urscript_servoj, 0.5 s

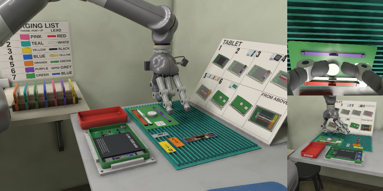R joints -21 48 -56 88 18 78 36, 640 -169 860, -1 -3 -100, -19 -98 4, 19, tips 0 -22 158, 30 124 157, 0 20 160, -30 122 160. Torso joints 638. Camera 146 -830 1152, 51 81 -31, 85 -53 0
servoj([-0.3653, 0.8377, -0.9761, 1.5420, 0.3192, 1.3531, 0.6364])
rq_move(223)
set_thumb([0.000, -0.022, 0.158])
set_index([0.030, 0.124, 0.157])
set_middle([0.000, 0.020, 0.160])
set_ring([-0.030, 0.122, 0.160])
set_torso([0.638])

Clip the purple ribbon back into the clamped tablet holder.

servoj([-0.3639, 0.8813, -0.9664, 1.5657, 0.3858, 1.3000, 0.6272])
set_index([0.030, 0.125, 0.157])
set_ring([-0.030, 0.126, 0.156])
